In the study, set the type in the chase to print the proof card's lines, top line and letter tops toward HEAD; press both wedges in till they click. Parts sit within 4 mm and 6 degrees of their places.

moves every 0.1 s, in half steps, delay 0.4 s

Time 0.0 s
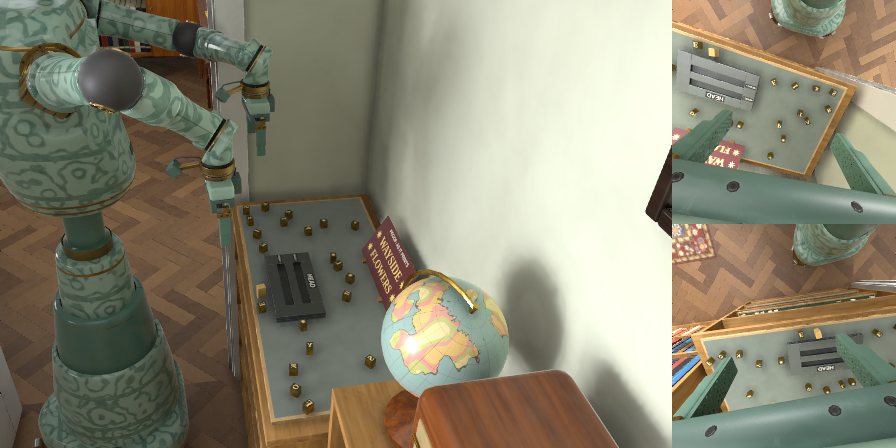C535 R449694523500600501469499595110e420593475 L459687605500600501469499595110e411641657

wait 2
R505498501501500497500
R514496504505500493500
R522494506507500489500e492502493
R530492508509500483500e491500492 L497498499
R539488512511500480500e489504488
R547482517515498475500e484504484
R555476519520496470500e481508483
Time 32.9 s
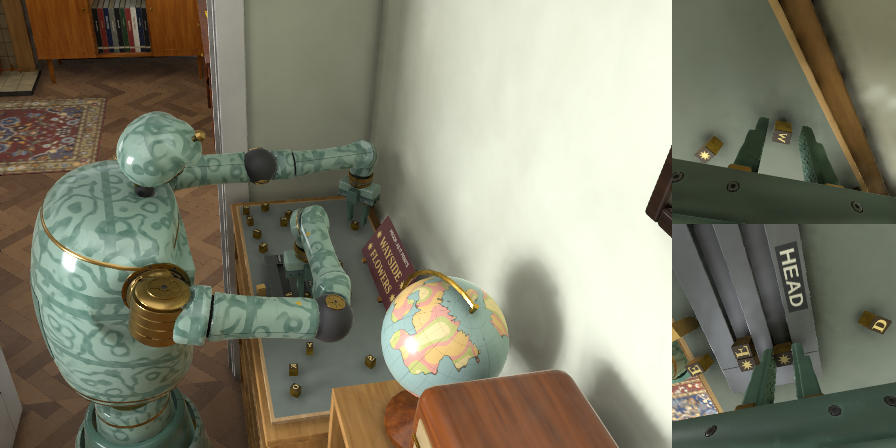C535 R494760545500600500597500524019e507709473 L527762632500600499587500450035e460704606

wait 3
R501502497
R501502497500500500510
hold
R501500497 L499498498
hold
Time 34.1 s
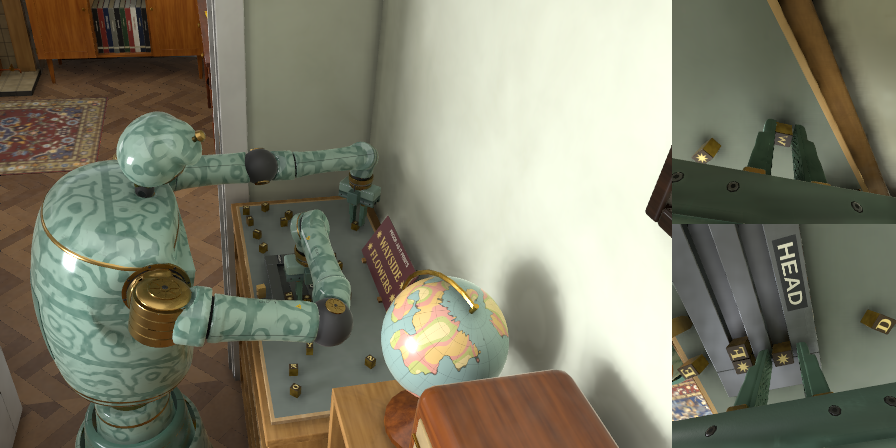C535 R495761545500600500597500524029e507709472 L527762632500600499587500450019e460704606

R498478469500510500506 L486452469500492500500
R497488439500520500500e506508446 L473468442500484500500
R497496411500528500500 L461482414498476501500e462556534
R495500387498534501500 L450492390499470503500
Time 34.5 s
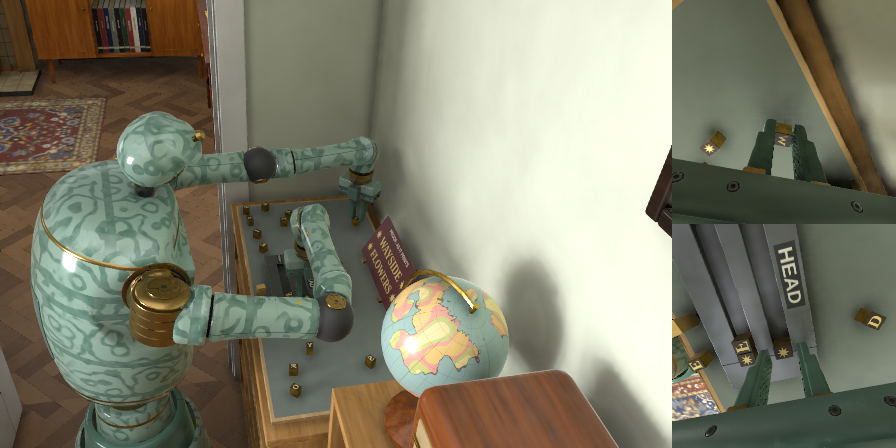C535 R495756544500600500597500523029e508706471 L527756631500600499587500451019e458705609

R495500376498538501500 L447496376499468503500
R496500373498540501500 L444500371497468502500
R496500373498540501500 L441502370497468502500
R495498371497542499500 L441502370498466504500
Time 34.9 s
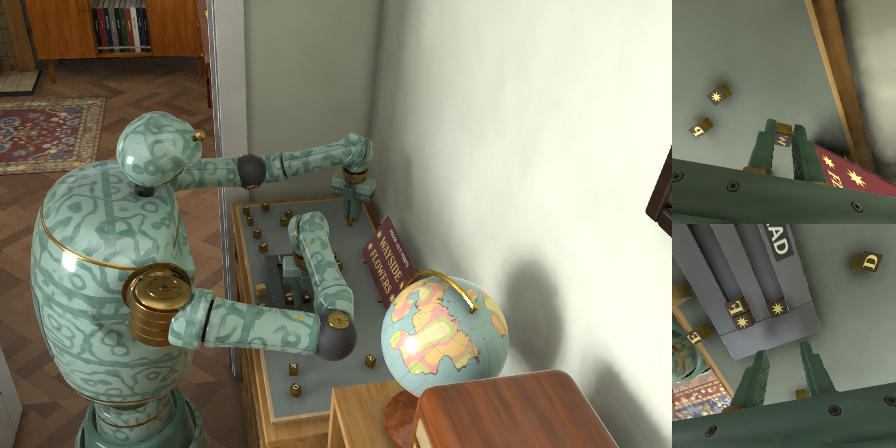C535 R494754527500600501600500504035e509708455 L520751615501600500594499465019e450716616

R494500374497540499500 L445500373498466504500
R494506383498536501500 L444500371498466504500
R495510396498532501500 L445498373497468502500e526484473
R496510426498524501500 L451498383498470501500e529486467
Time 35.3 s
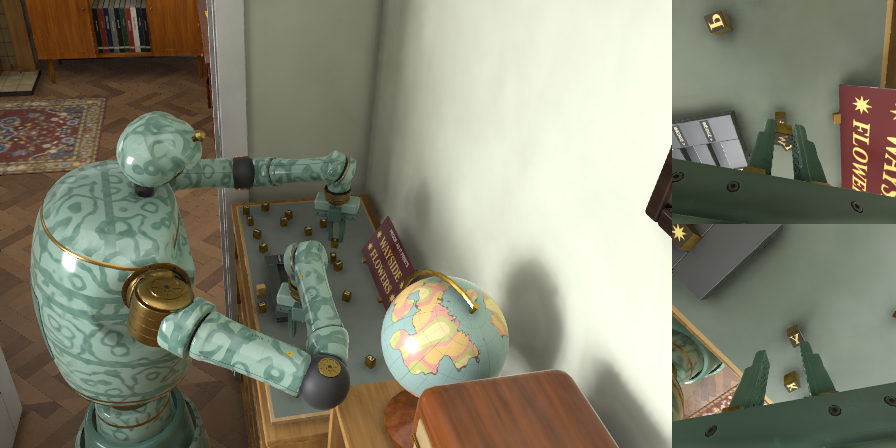C535 R494754500500600501597500475035e503709428 L509751588501600501599499488019e447717620

R497510455497514499500 L455500399498472501500e530486464
R500506479 L467506427499480503500e524492470
R499502494500502500500 L480508454498488501500
L491506477498494501500
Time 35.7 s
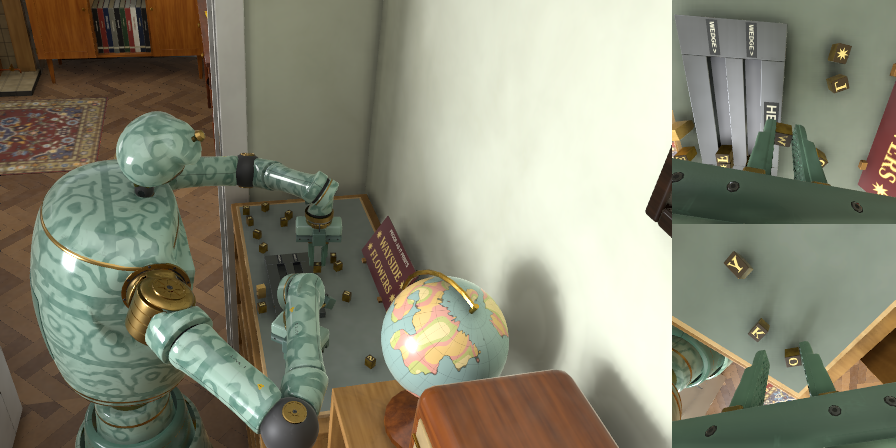C535 R493756479500600500589500454035e490706406 L498751562501600500599499511019e452713615

L495502491
R500498500
hold
L500500500
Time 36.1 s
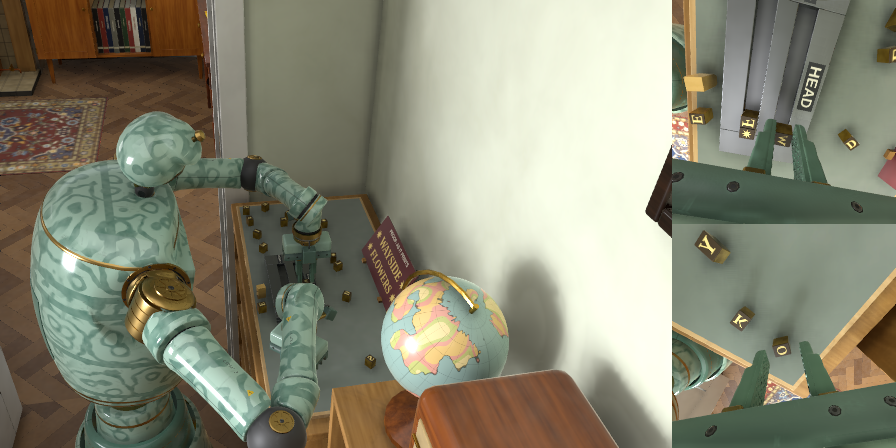C535 R493757477500600500587500451035e488706404 L493752551500600500598500522019e455713611

L500508500
L500518500
L500522500
L498522501
L500520500
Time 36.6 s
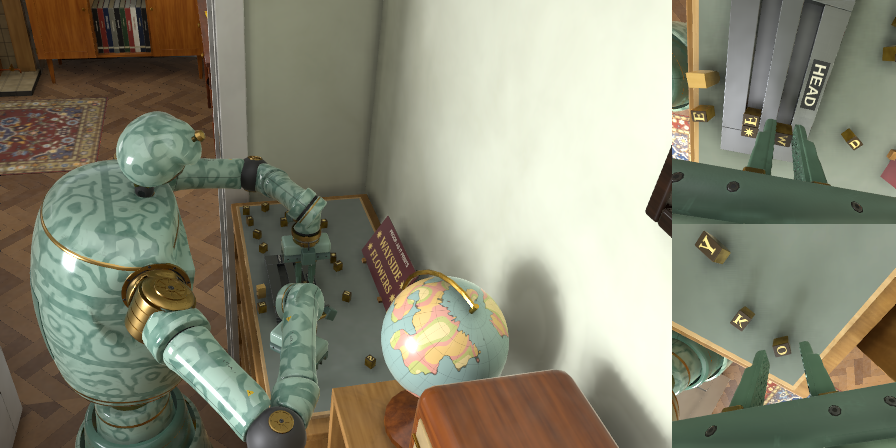C535 R493757476500600500587500451035e488706404 L493753551500600500598500522019e455713610

L499518498
L500512496
L500506496
hold
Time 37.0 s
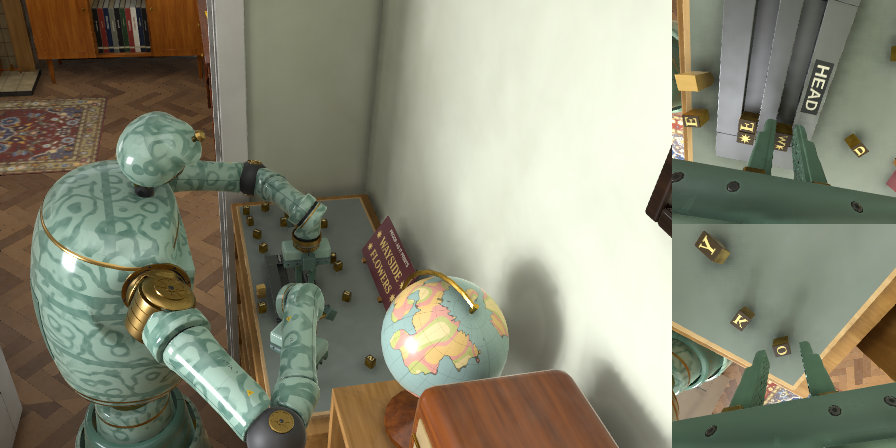C535 R493757476500600500587500451035e488706404 L493758551500600500598500522019e454717610

hold
L497500499500500500510
hold
hold
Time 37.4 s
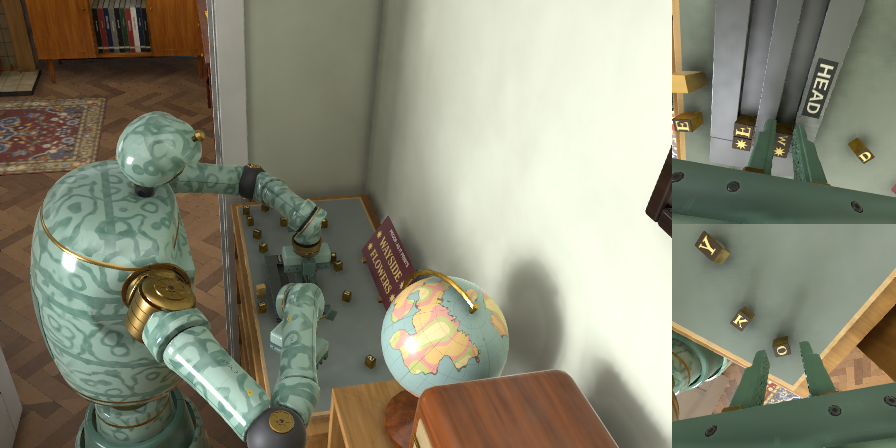C535 R493757477500600500587500451035e488706404 L494760551500600500598500522019e454718609

L500498500
L500496500
L500480500
L499466503
L504464511500496500500
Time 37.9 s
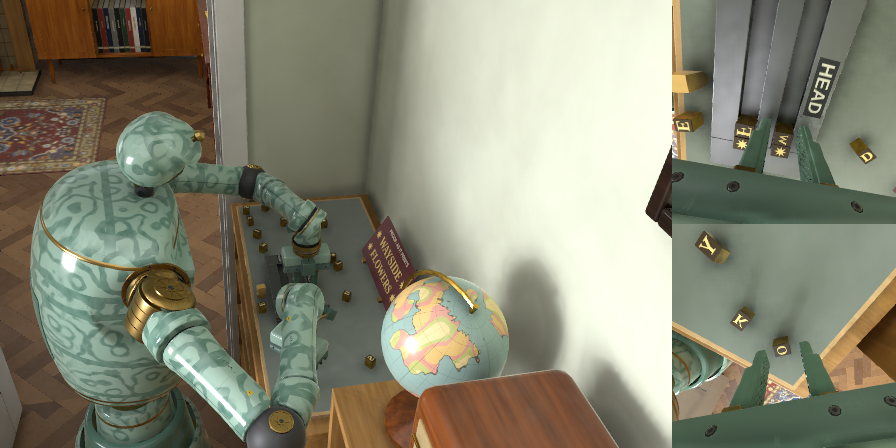C535 R493757477500600500587500451035e488706404 L494760550500600500598500522029e454718609

L514474524500490500506
L530488547500482500500e489496518
L544496572500474500500e484504523
L552500590500468500500
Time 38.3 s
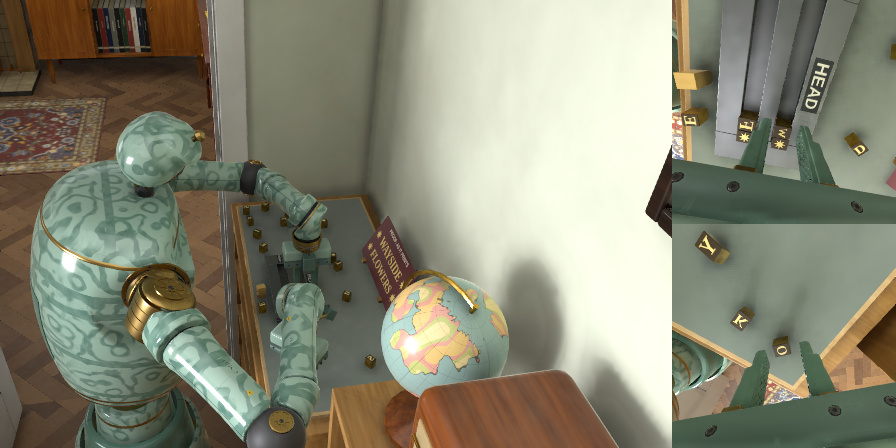C535 R493757476500600500587500451035e488706404 L494755551500600500597500523029e455714611

L556500597500466500500
L556502592500468500500
L551506584502472499500
L535508561501480497500
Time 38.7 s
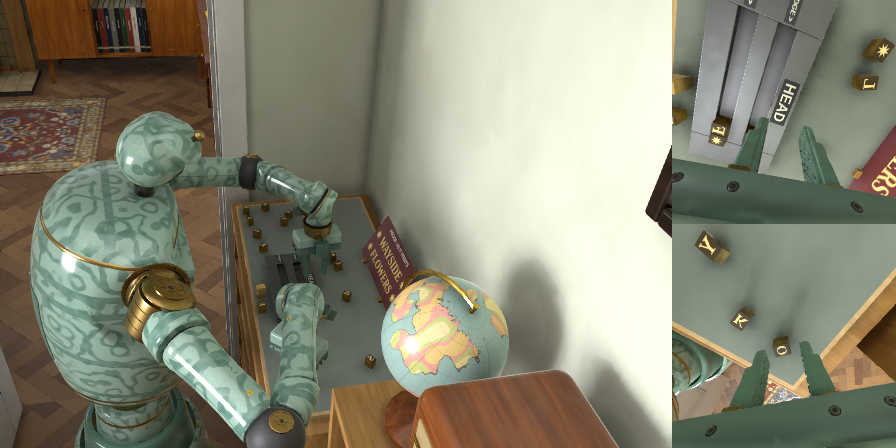C535 R493757477500600500587500451035e488706404 L504753568500600499591501542035e452713615

L521508536501486497500
L510506517
hold
hold
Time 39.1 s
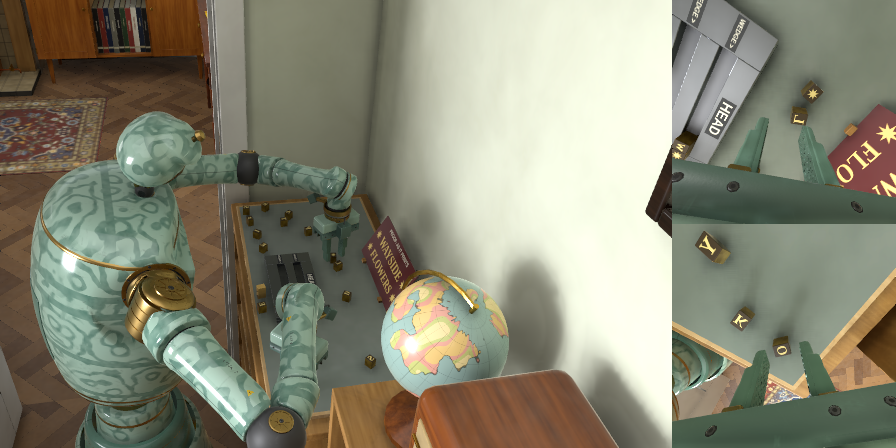C535 R493757477500600500587500451035e488706404 L513754582500600499582501557035e451712617

hold
L496510500
L493522500500498500500
L495528499
L497526499
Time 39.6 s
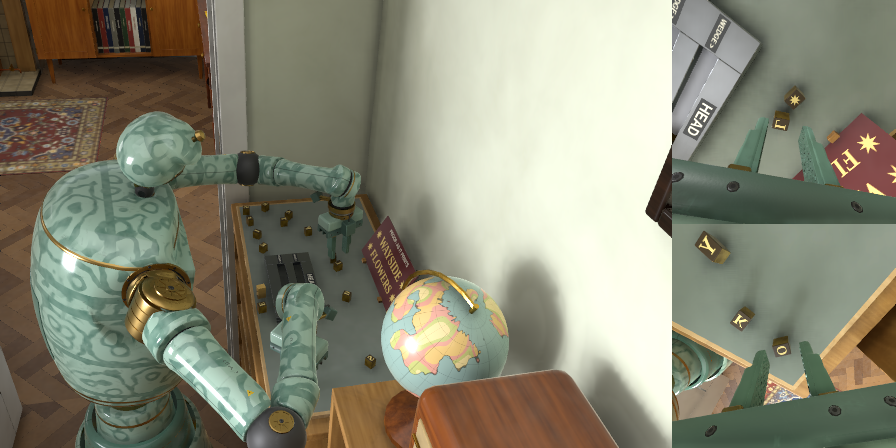C535 R493757477500600500587500451035e488706404 L514755584500600500580500560035e451713617

L497520499
L497512499500500500473
hold
L500502500
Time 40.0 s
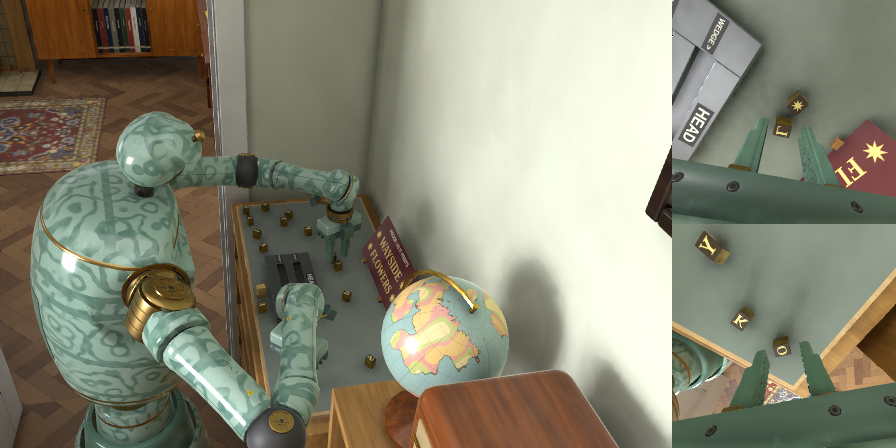C535 R493757477500600500587500451035e488706404 L513760584500600500580500560035e450716617

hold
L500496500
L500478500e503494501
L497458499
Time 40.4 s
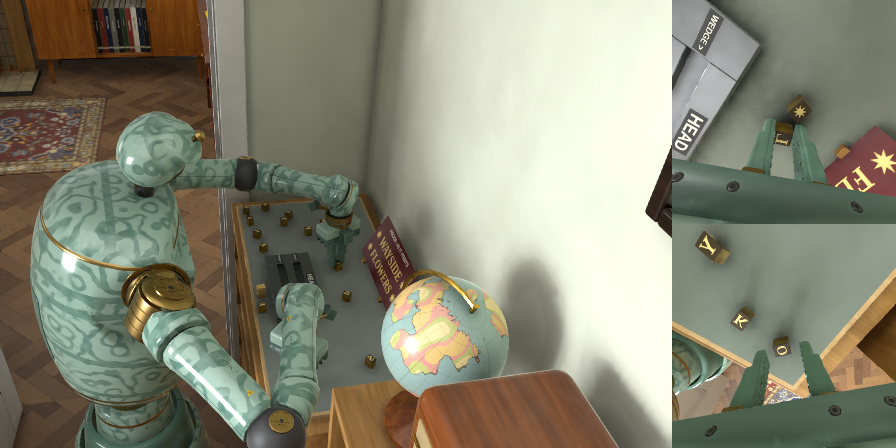C535 R493757477500600500587500451035e488706404 L513762584500600500580500560019e449717617

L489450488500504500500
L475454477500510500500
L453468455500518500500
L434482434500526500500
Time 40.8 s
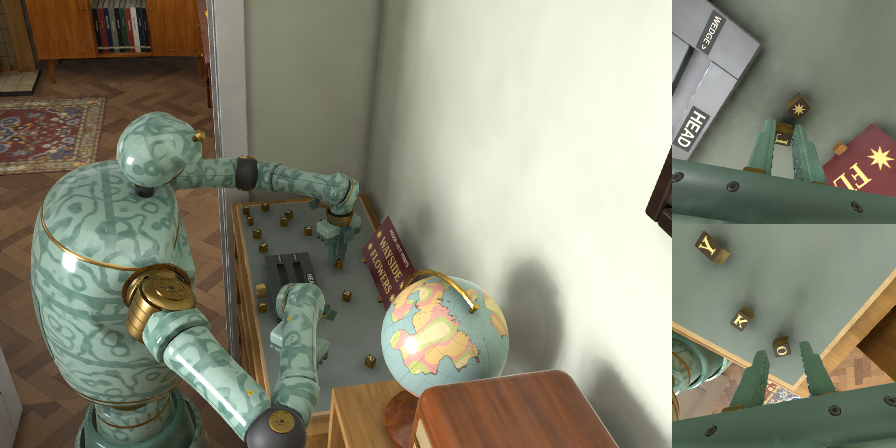C535 R493757477500600500587500451035e488706404 L513758584500600499580500560019e450715618

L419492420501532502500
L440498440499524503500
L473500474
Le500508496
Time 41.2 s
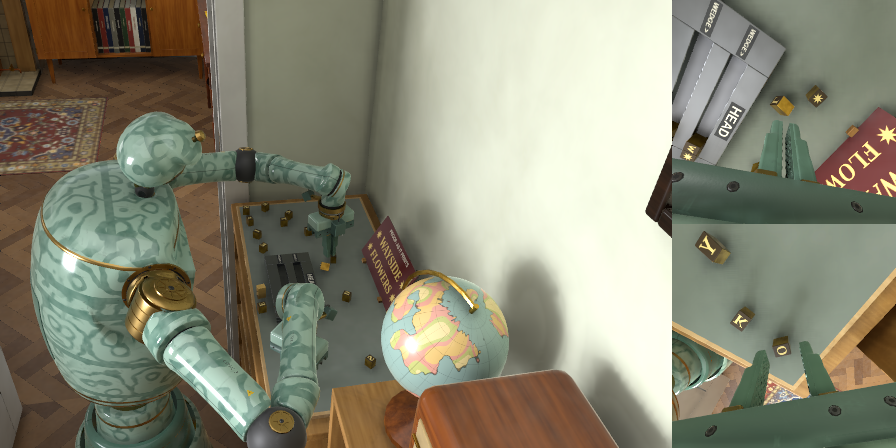C535 R493757477500600500587500451035e488706404 L504751575501600500586499550006e449711620

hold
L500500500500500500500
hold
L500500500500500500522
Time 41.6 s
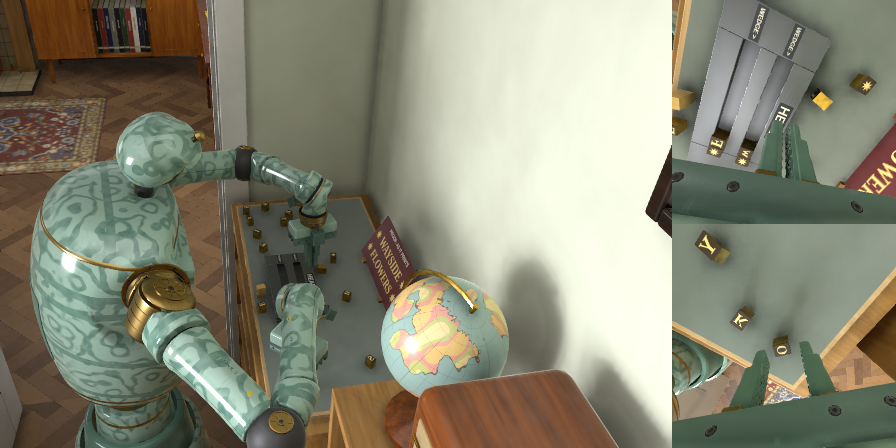C535 R493757477500600500587500451035e488706404 L497751568500600499591500541006e449711620

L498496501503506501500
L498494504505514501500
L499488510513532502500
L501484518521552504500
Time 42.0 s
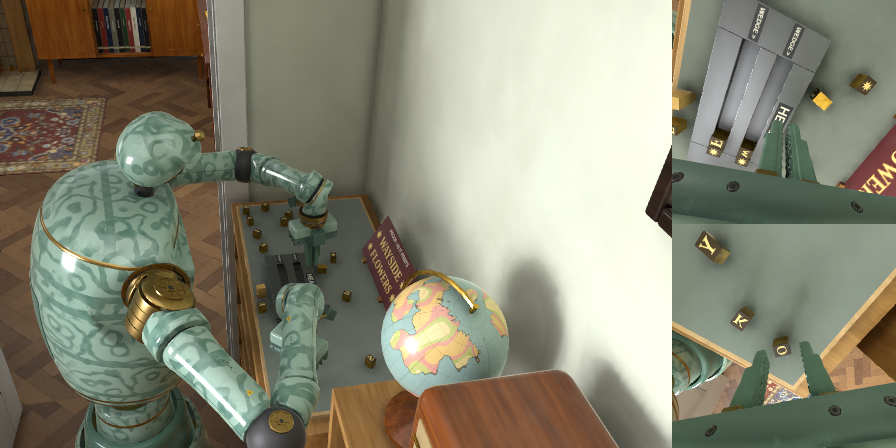C535 R493757477500600500587500451035e488706404 L497751568500600499591500541008e449712620

L503486521527568503500
L507496524532580500500e511480491
L508502525535584496500e503486501
L511502526533584490500e493500508
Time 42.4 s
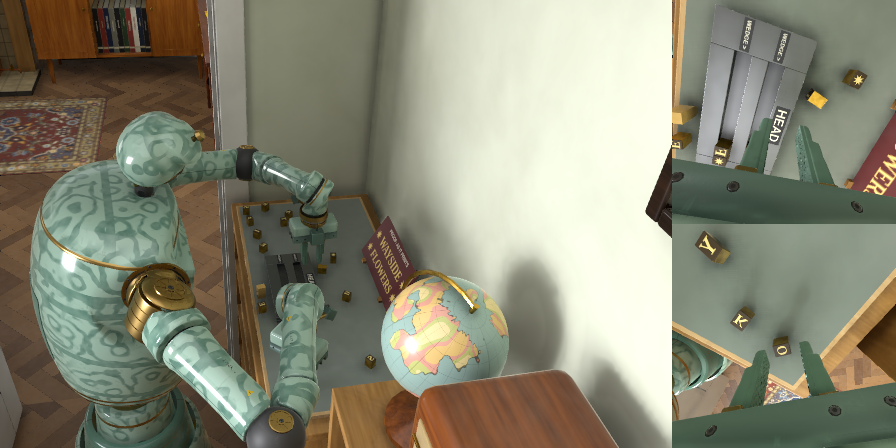C535 R493757477500600500587500451035e488706404 L497749570499600508598499519028e451708619

L513502522530584485500e481526518
L514504520530586480500
L515504517525586476500
L515502514521586472500
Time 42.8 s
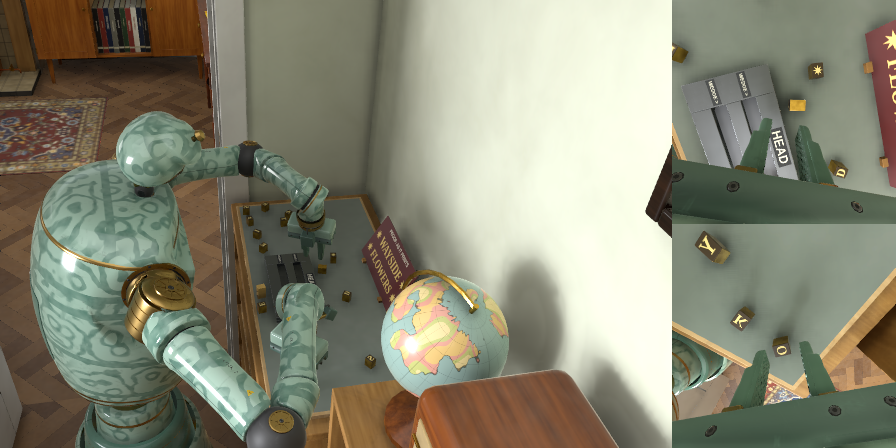C535 R493757476500600500587500451035e488706404 L499749575513595529592499461028e452706618

L513508511515580470500e406590534
L512516509511572471500e401556544
L510516506507558473500
L506512503505540481500
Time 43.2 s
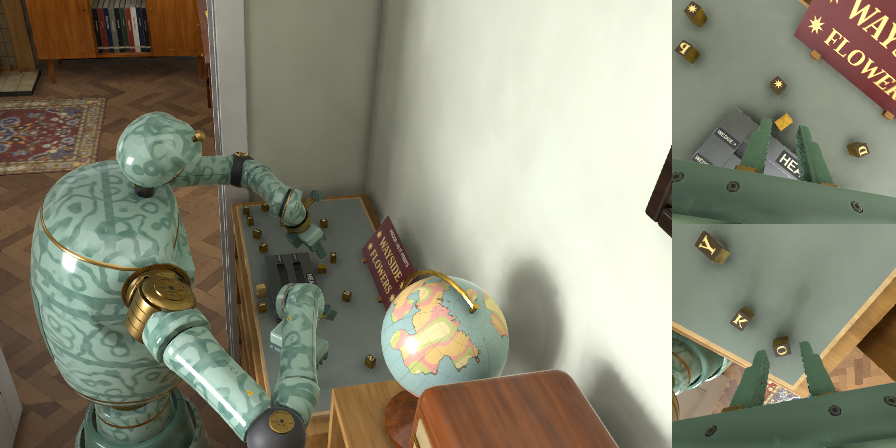C535 R493757476500600500587500451035e488706404 L502750579547584527551500414028e441723623

L503506501501522490500
hold
L500502500499502498500
L500500500
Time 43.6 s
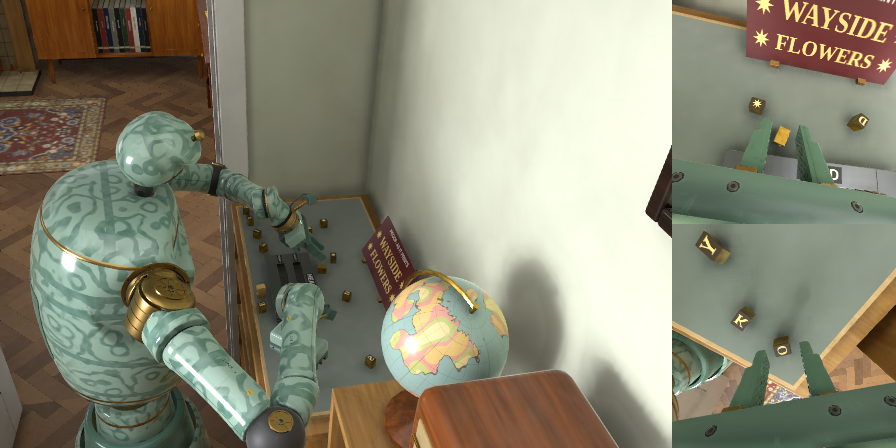C535 R493757477500600500587500451035e488706404 L504753580568573508511501401028e424730631

hold
L499504498
L501514495
L503522494
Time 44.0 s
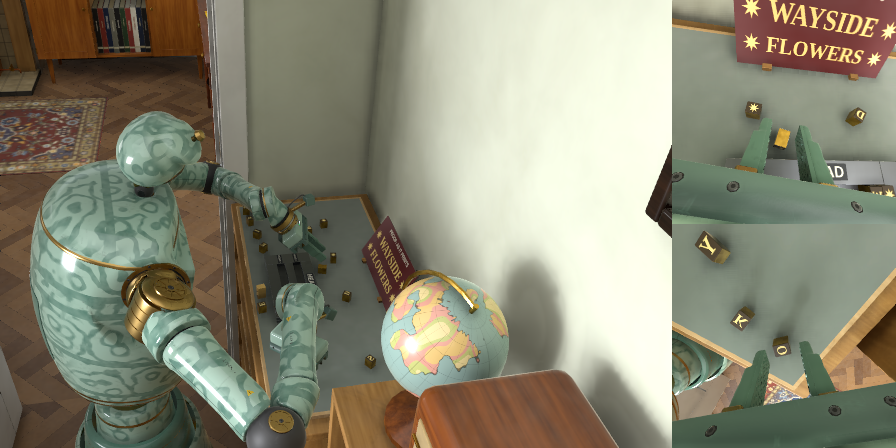C535 R493757477500600500587500451035e488706404 L504753580569572505507500400028e422730632

L502526496
L499526498
L499524498
L499520498
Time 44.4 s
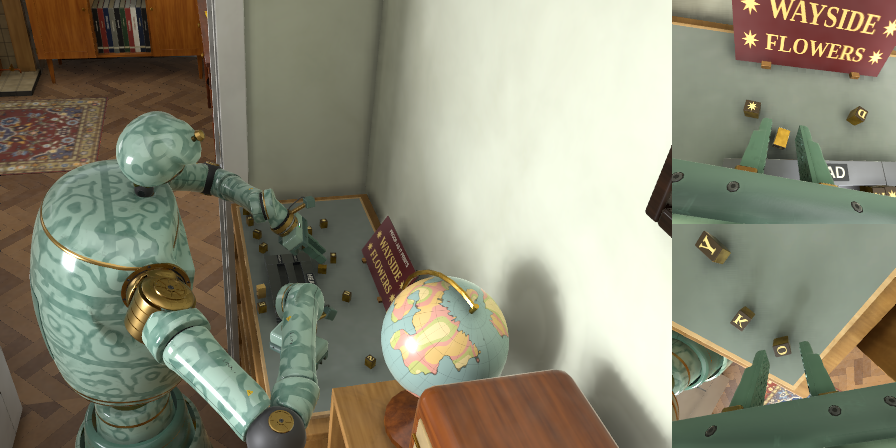C535 R493757477500600500587500451035e488706404 L505756579569572505507500400028e422732631

L500514500500502500480
L498508501
hold
hold
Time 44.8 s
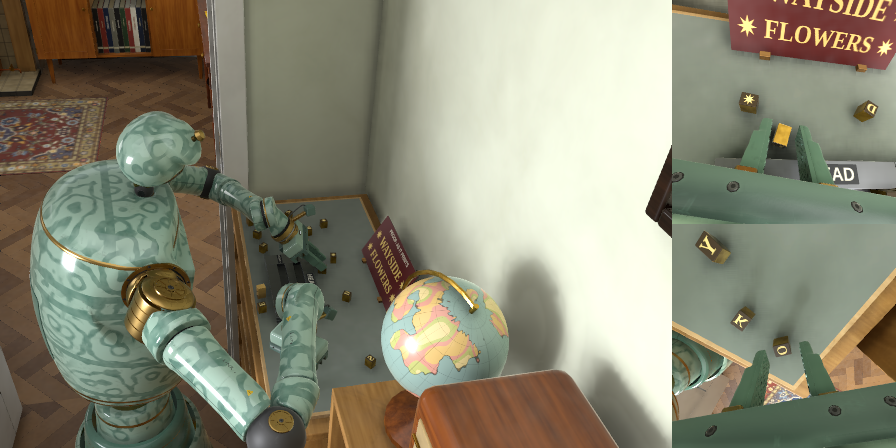C535 R493757477500600500587500451035e488706404 L505761579569572505507500400028e421734630

hold
L500490500
L500474500
L500466500499494505500
L499476498498488513500
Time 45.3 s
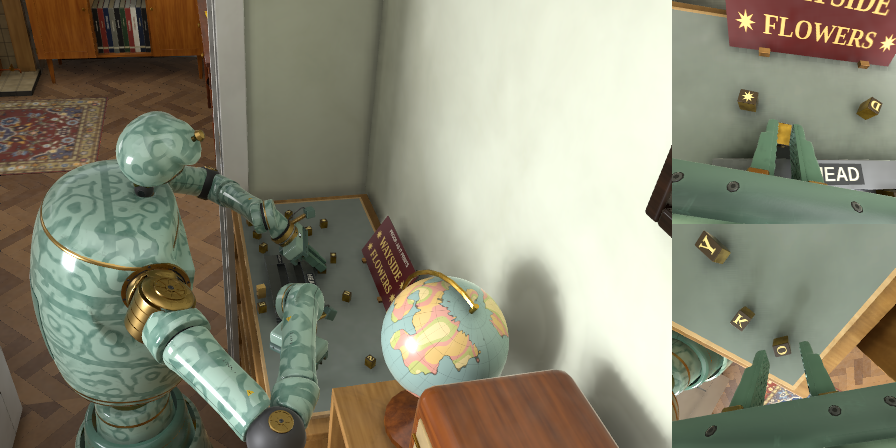C535 R493757476500600500587500451035e488706404 L505762579570572504506500400015e420734631

L503480498496476525500
L506478494492464542500
L508480493486452555500
L508488493479444563500
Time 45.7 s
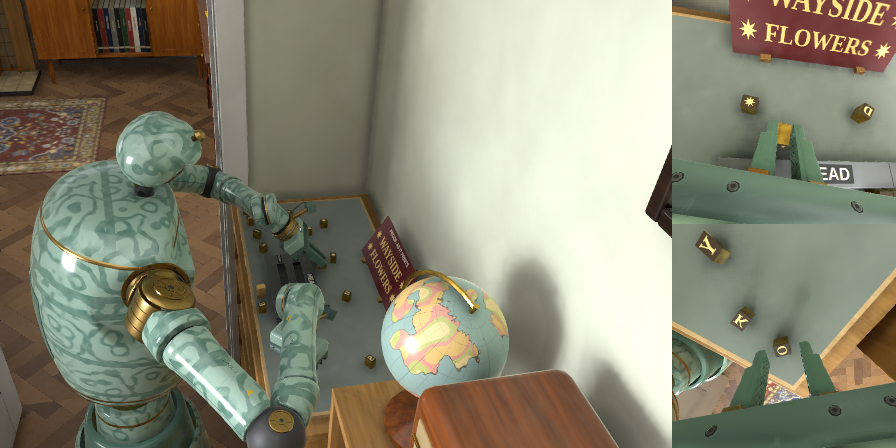C535 R493757477500600500587500451035e488706404 L505757579566575507510500401015e424732630

L506494494470440564500
L506498494462438562500
L505498493456438556500
L505498493450438550500
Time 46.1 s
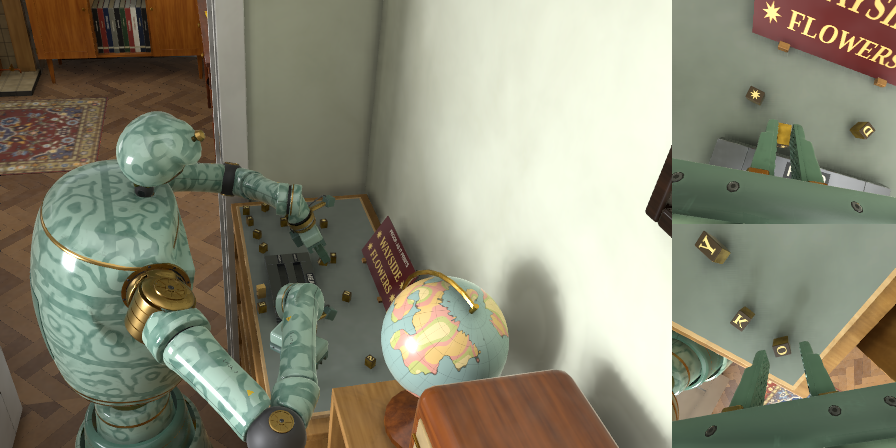C535 R493757476500600500587500451035e488706404 L506754578532594514542499409015e442722622

L505500493443438542500
L503502494439440535500
L503510494440442528500
L504520495442446520500
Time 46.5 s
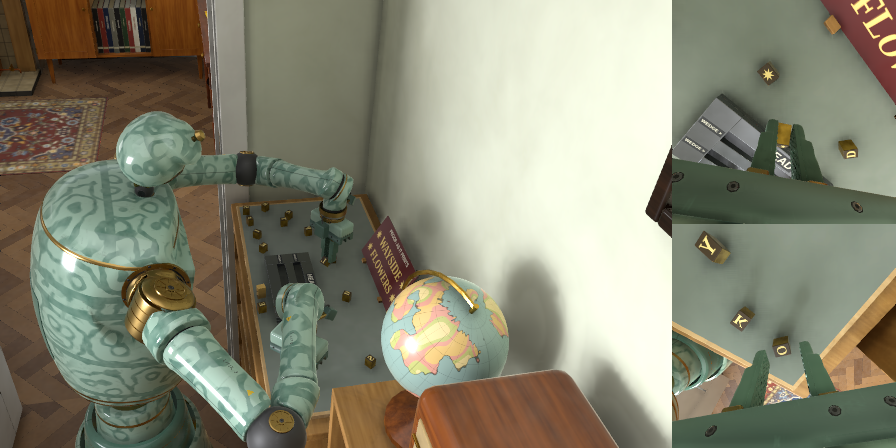C535 R493757476500600500587500451035e488706404 L508754577489599487578500438015e451712617

L502524496454458513500
L501518497469472506500
L501514497485486502500
L499518498
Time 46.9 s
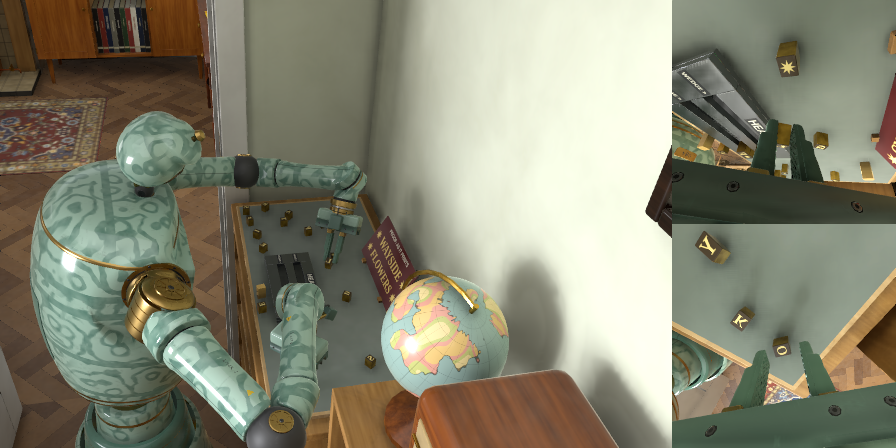C535 R493757477500600500587500451035e488706404 L509756575485580441597500476015e446719620

L499520498497500499500
L499518498
L498512501
L498506501
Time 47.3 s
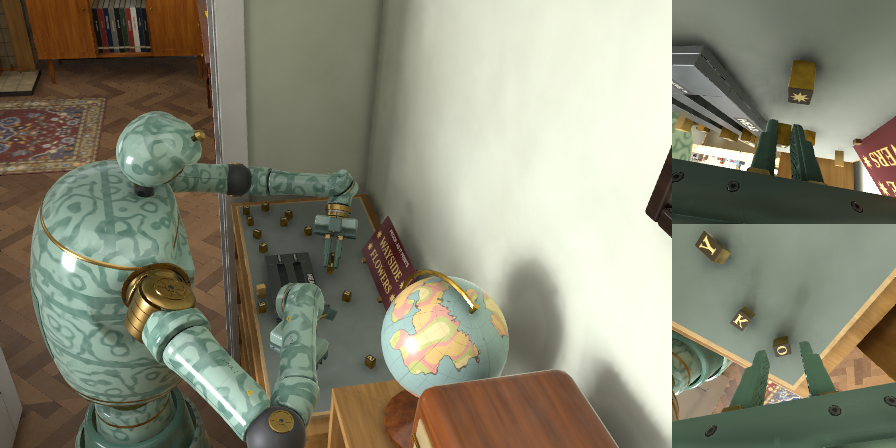C535 R493757476500600500587500451035e488706404 L509761575492570429599500489015e442725621

hold
hold
L500500500
L500502500
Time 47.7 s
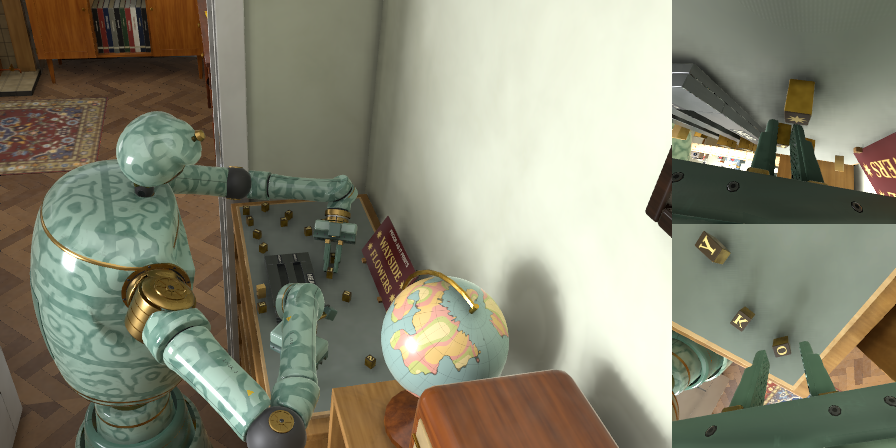C535 R493757477500600500587500451035e488706404 L509764575492569428599500489015e442727620

L499502498
L497502499
hold
hold
L500498500
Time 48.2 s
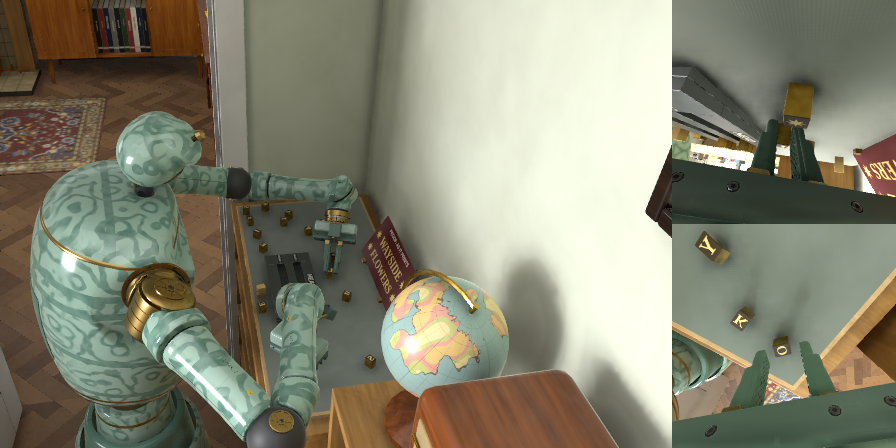C535 R493757477500600500587500451035e488706404 L509764575492569428599500489015e442727620

hold
L500500500
L499504498
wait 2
L498498501
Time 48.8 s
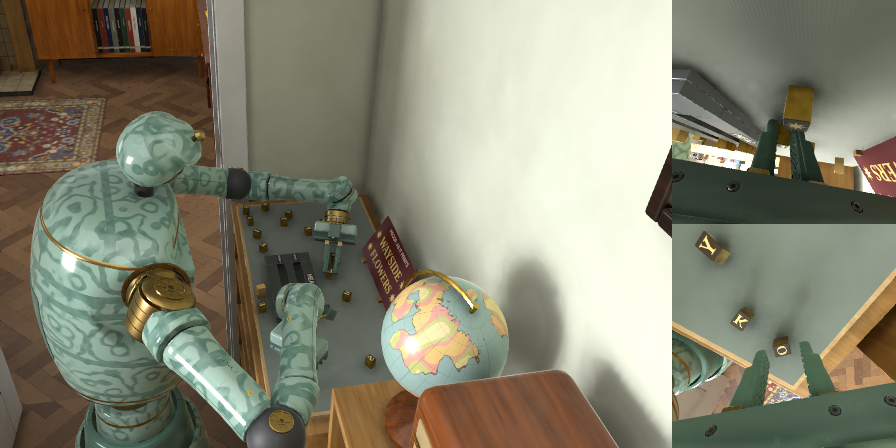C535 R493757477500600500587500451035e488706404 L509764575492569428599500489015e442727620

hold
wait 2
L500502500
hold
hold
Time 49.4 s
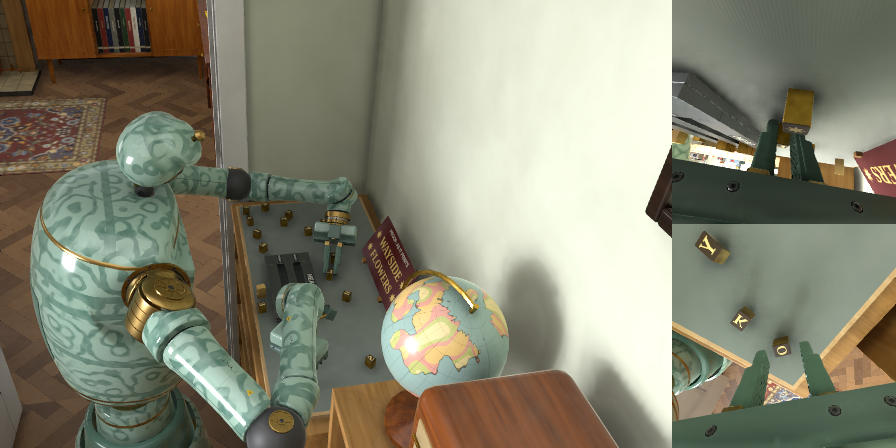C535 R493757477500600500587500451035e488706404 L509765575492569428599500489015e442727620

L499502498502498499515
L499498498
L497480499500500500500
L498462501500500500500
L500464500504492500500
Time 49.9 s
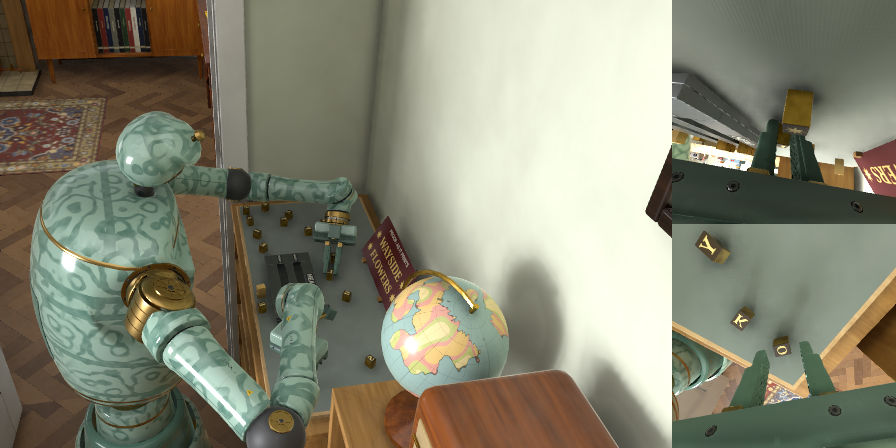C535 R493757477500600500587500451035e488706404 L509765575492569428599500489020e441727620

L503478498512480500500
L506484499520460502500
L509482499528442505503
L509484499535428508500
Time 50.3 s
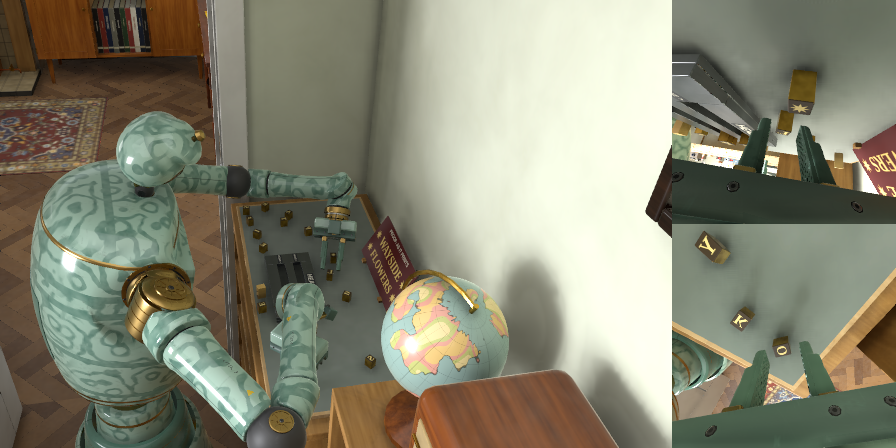C535 R493757477500600500587500451035e488706404 L509760575494570429600500492030e441725622

L506490499539422512500
L504492500537418520500
L503490501534416527500
L498490501530416531500e554444473
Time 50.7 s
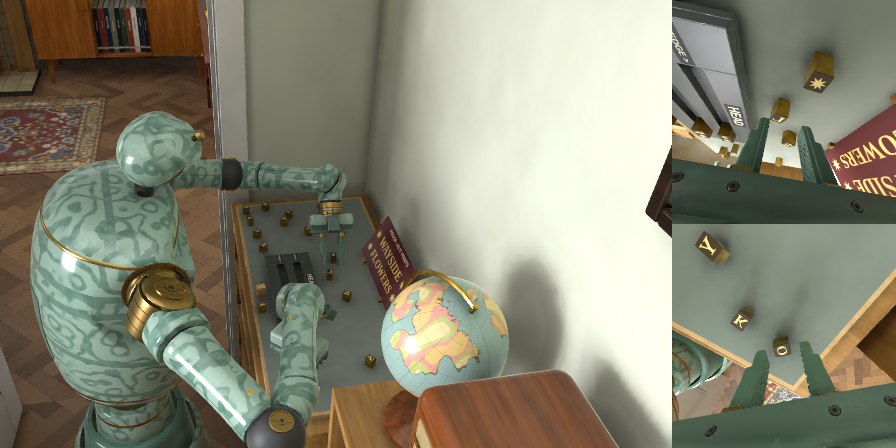C535 R493757477500600500587500451035e488706404 L511757575516583447595501530033e435722628

L495492499527418535503
L494496497521422536500
L493500495515432533500
L494504497507450524500
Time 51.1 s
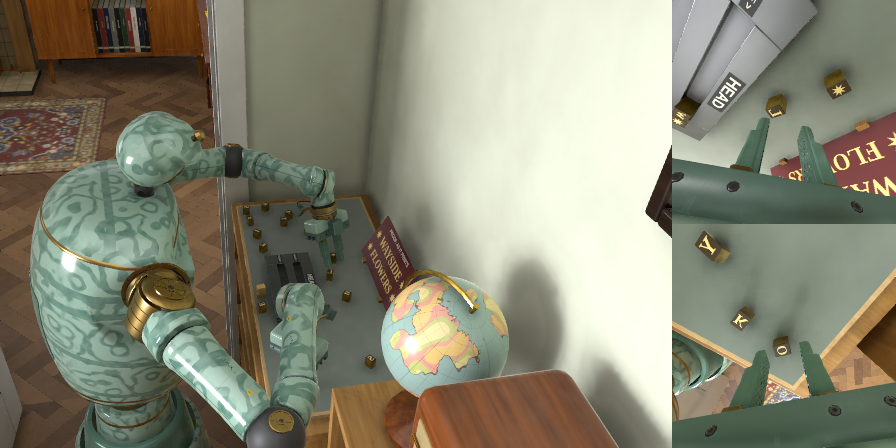C535 R493757477500600500587500451035e488706404 L512755575522596482562501579033e442711627

L495504496502468515500
L496502498500486507500
hold
hold
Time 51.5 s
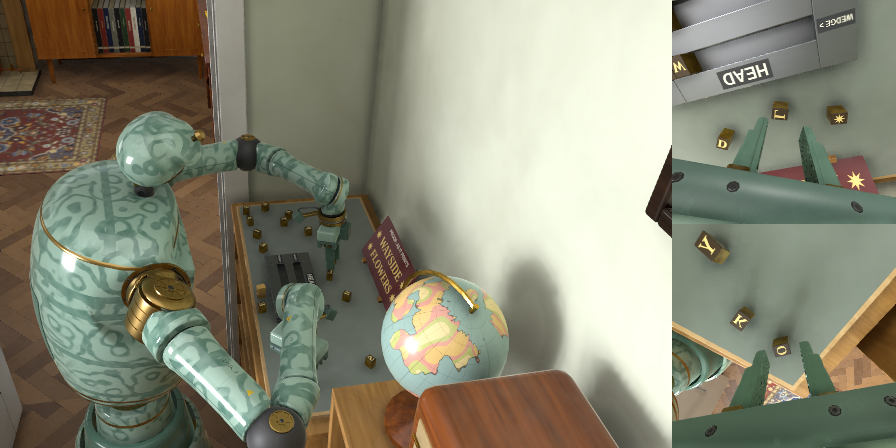C535 R493757476500600500587500451035e488706404 L511755574503600500517500598036e452701619

L492506498
L485512497
L483516498
L487518498
L492522498
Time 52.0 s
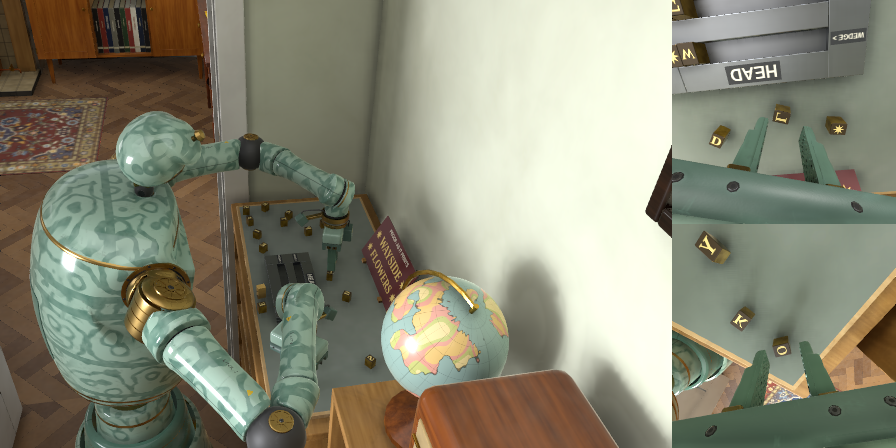C535 R493757477500600500587500451035e488706404 L510755574500600500511500599036e453701618

L497522499
L497518499
L500510500500500500472
L500504500
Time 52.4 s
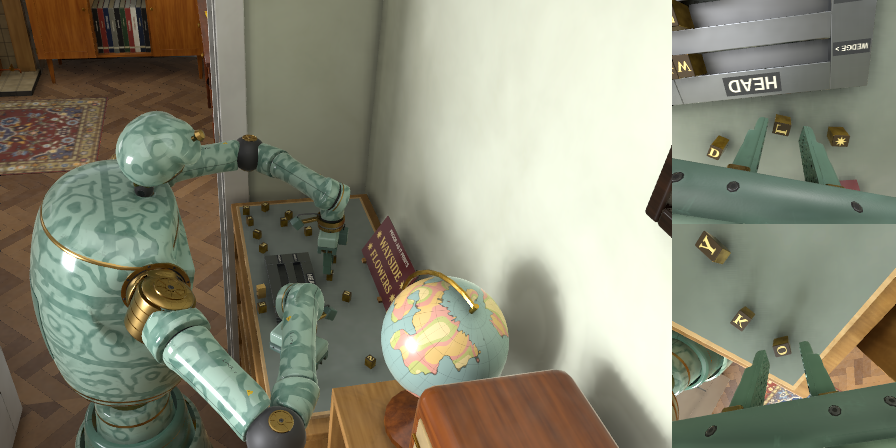C535 R493757477500600500587500451035e488706404 L507759573500600500511500599036e451703619

hold
hold
L499498498
L497480499
